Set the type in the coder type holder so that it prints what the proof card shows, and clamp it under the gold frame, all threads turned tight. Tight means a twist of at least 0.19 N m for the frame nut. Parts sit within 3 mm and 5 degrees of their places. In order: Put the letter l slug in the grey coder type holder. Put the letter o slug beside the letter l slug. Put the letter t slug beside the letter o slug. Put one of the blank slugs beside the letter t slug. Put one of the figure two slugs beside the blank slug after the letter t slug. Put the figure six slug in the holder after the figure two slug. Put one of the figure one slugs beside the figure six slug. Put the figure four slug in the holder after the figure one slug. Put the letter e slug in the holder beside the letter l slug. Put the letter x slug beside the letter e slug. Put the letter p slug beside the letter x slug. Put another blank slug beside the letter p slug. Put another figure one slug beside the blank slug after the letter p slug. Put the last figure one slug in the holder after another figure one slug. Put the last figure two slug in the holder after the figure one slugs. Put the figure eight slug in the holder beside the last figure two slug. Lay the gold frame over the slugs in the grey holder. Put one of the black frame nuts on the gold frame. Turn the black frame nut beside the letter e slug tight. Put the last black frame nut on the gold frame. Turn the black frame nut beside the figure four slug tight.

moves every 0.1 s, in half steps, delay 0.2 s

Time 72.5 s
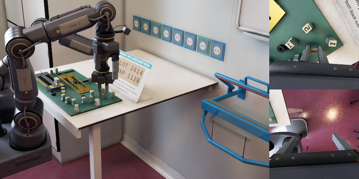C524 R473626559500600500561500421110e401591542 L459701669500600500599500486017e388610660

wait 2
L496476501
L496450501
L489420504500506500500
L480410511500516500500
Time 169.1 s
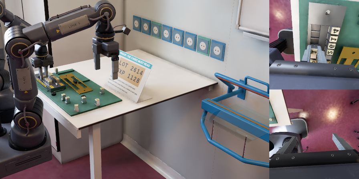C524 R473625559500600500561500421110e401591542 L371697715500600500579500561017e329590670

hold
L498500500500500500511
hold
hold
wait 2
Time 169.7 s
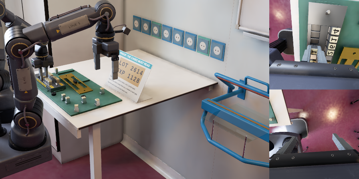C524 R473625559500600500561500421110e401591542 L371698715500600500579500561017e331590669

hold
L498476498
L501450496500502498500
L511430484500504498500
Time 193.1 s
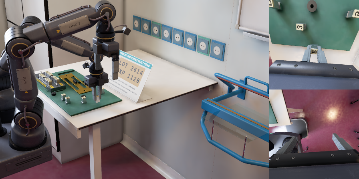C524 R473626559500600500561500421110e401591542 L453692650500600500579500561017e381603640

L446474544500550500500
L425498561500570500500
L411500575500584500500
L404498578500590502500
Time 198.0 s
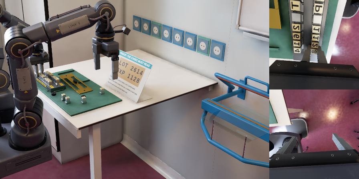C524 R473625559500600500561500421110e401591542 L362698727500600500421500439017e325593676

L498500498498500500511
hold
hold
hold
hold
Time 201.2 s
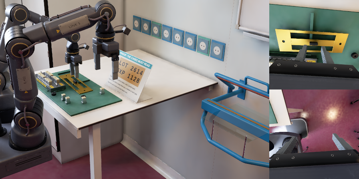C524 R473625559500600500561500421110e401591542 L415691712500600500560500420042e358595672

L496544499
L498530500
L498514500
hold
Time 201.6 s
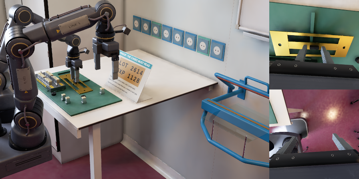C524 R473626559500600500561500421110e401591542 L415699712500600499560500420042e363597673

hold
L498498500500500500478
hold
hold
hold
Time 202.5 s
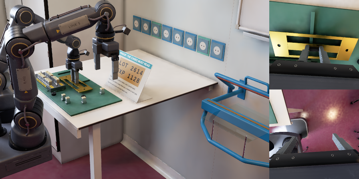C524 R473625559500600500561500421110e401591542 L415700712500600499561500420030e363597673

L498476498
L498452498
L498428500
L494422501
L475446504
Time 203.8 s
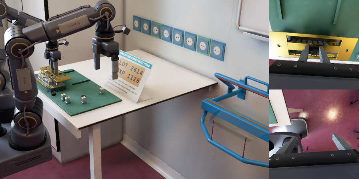C524 R473625559500600500561500421110e401591542 L383687716501600499560498420029e333591672

hold
hold
hold
hold
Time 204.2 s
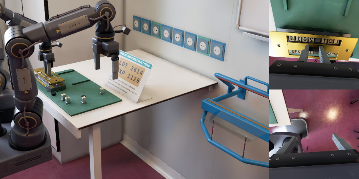C524 R473625559500600500561500421110e401591542 L377690716500600499560499420029e327591672

L500500500
L500504500
L498506500
L496508499
L498510500
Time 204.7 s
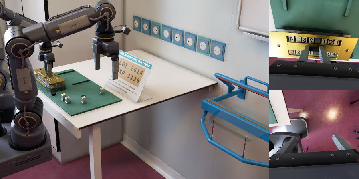C524 R473625559500600500561500421110e401591542 L377691717500600499560499420029e328591672

L498510500
L498510498
L498510498
L498510498
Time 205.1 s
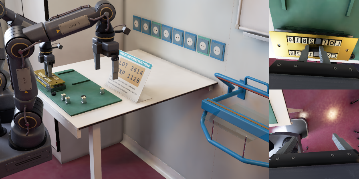C524 R473625559500600500561500421110e401591542 L377693717500600499561499420029e329591672

L498510500
L498508500
L498508500
hold
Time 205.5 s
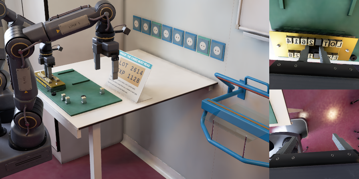C524 R473625559500600500561500421110e401591542 L377695717500600499560499420029e331591673

hold
hold
L498500500500500502510
L498500500500500502506
L498500500500500500500
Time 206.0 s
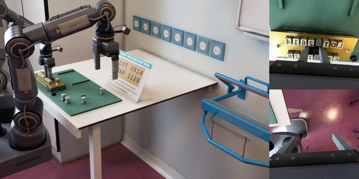C524 R473625559500600500561500421110e401591542 L377696717500600499560499420029e332591673

hold
hold
hold
L498476498
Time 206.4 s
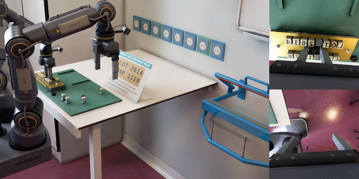C524 R473625559500600500561500421110e401591542 L377697717500600499560499420035e332591673

L501454496500498500500
L504454486500484500500
L509468469500466500500
L518484450502442500500
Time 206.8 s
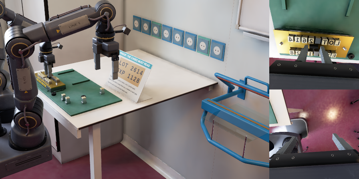C524 R473625559500600500561500421110e401591542 L377690716500600499564499423035e327591672

L525492431502422500500
L529498422500410500500
L532500414500402500500
L530500416500400500500
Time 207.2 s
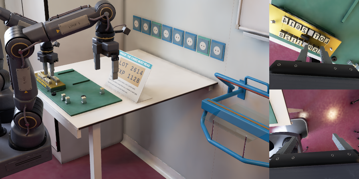C524 R473625559500600500561500421110e401591542 L382688703500600500593500464035e322591670

L530500416500400500500
L529508420498404500500
L526516429498416500500e529492480
L521522445500436500500
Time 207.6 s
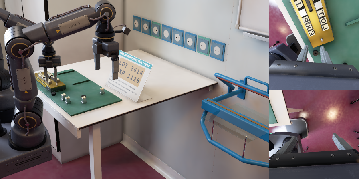C524 R473625559500600500561500421110e401591542 L388688687500600500597500525035e323591669

L514520462500454498500
L505514481500476498500
hold
hold
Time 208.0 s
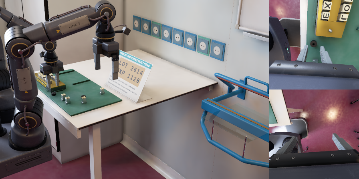C524 R473626559500600500561500421110e401591542 L392693677500600500577500563035e329589665

hold
L498528502
L498556502
L498560500
L500540500
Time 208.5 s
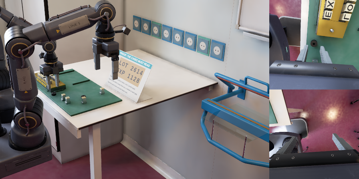C524 R473625559500600500561500421110e401591542 L392697677500600500577500563035e334589664

L498520500
hold
hold
L498498500498500500479
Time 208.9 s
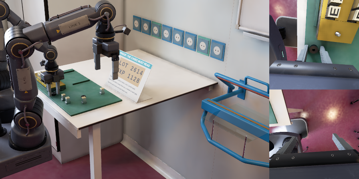C524 R473626559500600500561500421110e401591542 L393704677500600500577500563035e340589663

hold
hold
hold
hold
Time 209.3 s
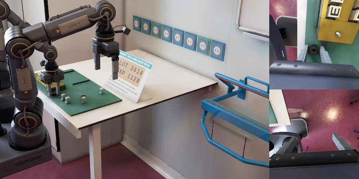C524 R473625559500600500561500421110e401591542 L393704677500600499577500563035e340589663

hold
hold
hold
L496476501
L498450502500498500500
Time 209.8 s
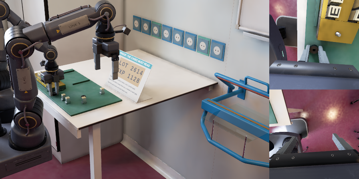C524 R473625559500600500561500421110e401591542 L393704677500600499577500563025e340589663

L497422506500492500500
L498414512500484500500
L498438526500468500500
L500476540500450502500
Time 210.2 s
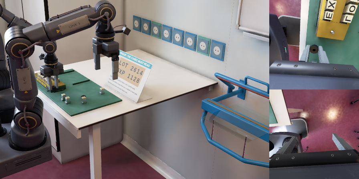C524 R473626559500600500561500421110e401591542 L392692678500600500575500566025e331589665

L501498557500428502500
L503502569502416500500
L501512559502428500500
L499522542502448500500
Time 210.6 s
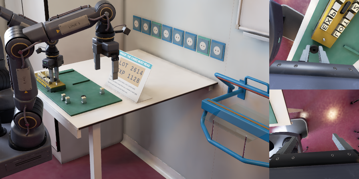C524 R473626559500600500561500421110e401591542 L393687690500600499535501594025e330589666

L498526522500470500500
L499522508
L498514500
hold
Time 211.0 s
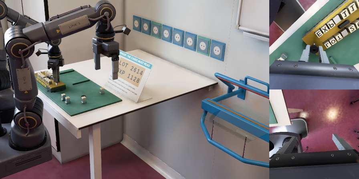C524 R473626559500600500561500421110e401591542 L393692695500600499510501599025e336589665

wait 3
L496500499
L496504499
L498508500
L498510500
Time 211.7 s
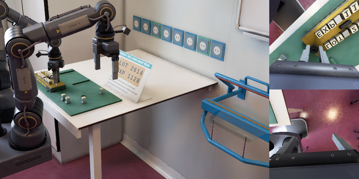C524 R473625559500600500561500421110e401591542 L393693695500600500511500599025e337589665

L498512500
L498508500
hold
L498500500
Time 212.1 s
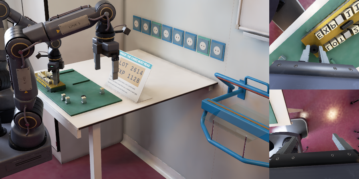C524 R473625559500600500561500421110e401591542 L393695695500600500511501599025e338589665

hold
hold
L498500500502530498500
L498500500502578498500
L498500500500610500500
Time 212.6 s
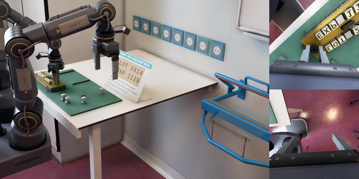C524 R473626559500600500561500421110e401591542 L393695695500600500513500599025e339589665

L498500500500620500500
L498500500500620500500
L498500500500622500500
L498500500500620500500
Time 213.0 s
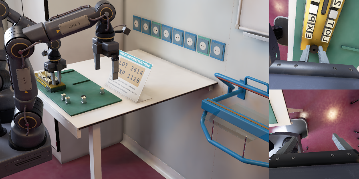C524 R473625559500600500561500421110e401591542 L393695695500600500585500553025e336590669

L498500500500620500500
L498500500500620500500
L496500499500620500500
L496500499500622500500
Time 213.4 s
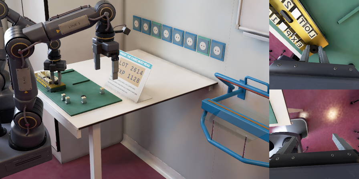C524 R473625559500600500561500421110e401591542 L393696695500600500595500470025e334591671

L498500500500624500500
L498500500500622500500
L498500500500622500500
L498500500500620500500
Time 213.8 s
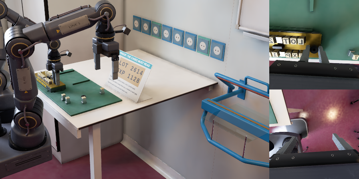C524 R473625559500600500561500421110e401591542 L393696695500600500548500412025e333591673

L498500500500622500500
L498500500500620500500
L498500500500622500500e502502502
L498500500500622500500
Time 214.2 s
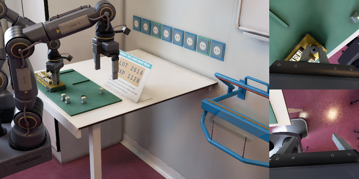C524 R473625559500600500561500421110e401591542 L393696695500600500464500407025e332592675

L498500500500622500500
L498500500500620500500
L498500500500622500500
L498500500500620500500
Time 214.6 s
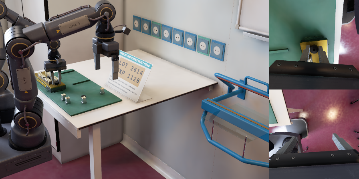C524 R473625559500600500561500421110e401591542 L393696695500600500402500479025e331592676

L498500500500624500500
L498500500500594500500
L498500500500544500500
hold
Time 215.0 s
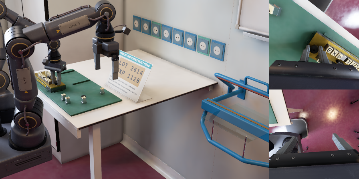C524 R473625559500600500561500421110e401591542 L393696695500600500414500551025e331593677

hold
L498500500500500500510
L498500500500500500507
hold
hold
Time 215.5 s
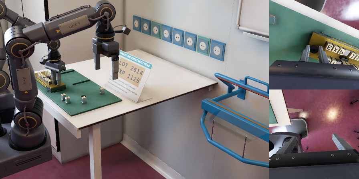C524 R473625559500600500561500421110e401591542 L393696695500600500420500559025e331593678

L498498500500490500500
L498498500500448500500
L498498500500404500500
L498500498500382500500
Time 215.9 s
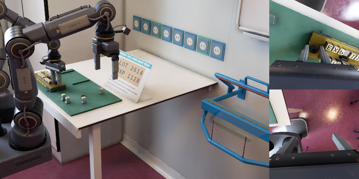C524 R473625559500600500561500421110e401591542 L393696695500600500418500557032e331593678

L498500498500380500500
L498500500500380500500
L498498500500378500500
L498498500500378500500
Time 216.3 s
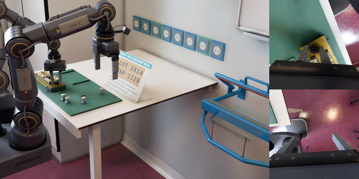C524 R473625559500600500561500421110e401591542 L393696695500600500401500485032e331592677

L498498500500378500500
L498498498500376500500e508496487
L498498498500378500500
L498500498500378500500
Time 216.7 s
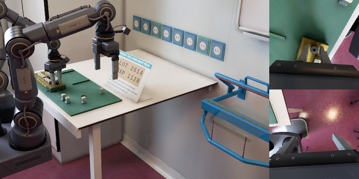C524 R473625559500600500561500421110e401591542 L393696695500600500457500410032e332592675

L498500500500378500500
L498498500500380500500
L498498500500380500500
L496498499500378500500
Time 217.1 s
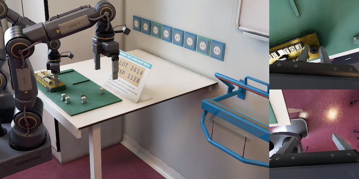C524 R473625559500600500561500421110e401591542 L393696695500600500533500405032e333591673

L498498500500380500500
L498500500500380500500
L498500500500380500500
L498500498500378500500e509496483
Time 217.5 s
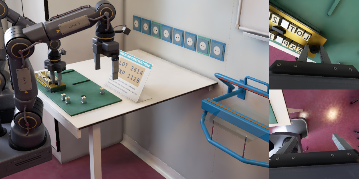C524 R473625559500600500561500421110e401591542 L393696695500600500597500474032e335591671

L498498498500378498500
L498498500500378498500
L496498499500380500500
L498500500500378500500
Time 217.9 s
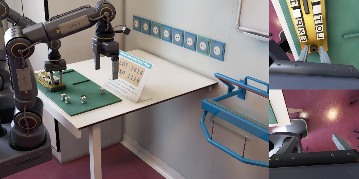C524 R473626559500600500561500421110e401591542 L393696695500600500582500557032e336590668

L498500500500390500483
L498498500500430500500
L498498500
L498498500500496500500
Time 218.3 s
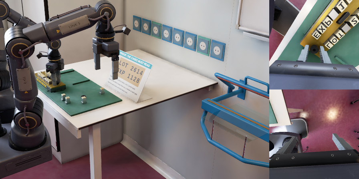C524 R473625559500600500561500421110e401591542 L393696695500600500523500597032e338589665

hold
hold
L498500500500512500500
L498500500500554500500
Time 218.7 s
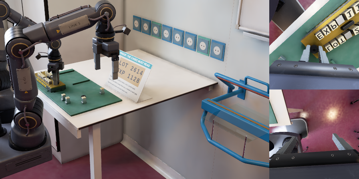C524 R473625559500600500561500421110e401591542 L393695695500600500511500599024e338589665

L498500500500596498500
L498500500500616498500
L498500500500620500500
L498500498500622500500
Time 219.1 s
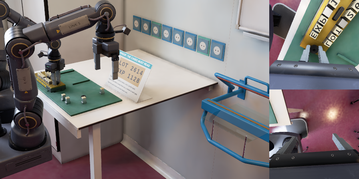C524 R473625559500600500561500421110e401591542 L393695695500600500563500578023e336590668

L498500498500622500500
L498500498500624500500
L498500498500622500500
L498500498500620500500
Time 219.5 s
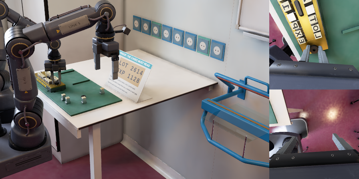C524 R473625559500600500561500421110e401591542 L393696695500600500600500501023e335591670

L496500497500620500500
L496500497500624500500
L496500499500620500500
L496500499500624500500
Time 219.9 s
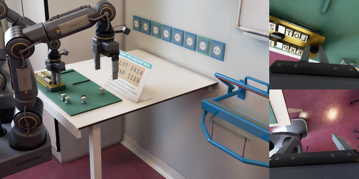C524 R473625559500600500561500421110e401591542 L393696695500600500566500425023e333591673

L496500499500622500500
L496500499500620500500
L496500499500622500500
L496500499500620500500
